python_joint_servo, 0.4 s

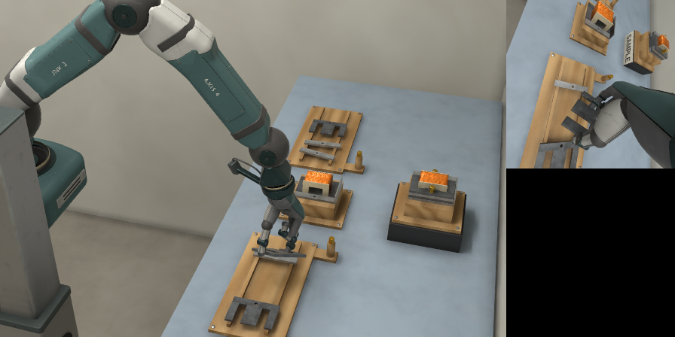R joints 79 42 103 23 -47, 144 -499 104, -48 13 -87, 70 -53 -47, 39, tips 16 10 125, 15 83 126, 6 44 63. Torso joints 739. Base. Camera -943 -785 1082, 79 24 -57, 29 -96 0
arm.servo_j([1.375, 0.731, 1.800, 0.393, -0.828])
arm.gripper.move(0.039)
arm.move_thumb(0.016, 0.010, 0.125)
arm.move_index(0.015, 0.083, 0.126)
arm.move_middle(0.006, 0.044, 0.063)
torso.move(0.739)
base.move(0.000, 0.000, 0.000)

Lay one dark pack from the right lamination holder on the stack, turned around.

arm.servo_j([1.415, 0.662, 1.975, 0.079, -0.366])
arm.gripper.move(0.023)
arm.move_thumb(0.016, 0.029, 0.123)
arm.move_index(0.017, 0.065, 0.124)
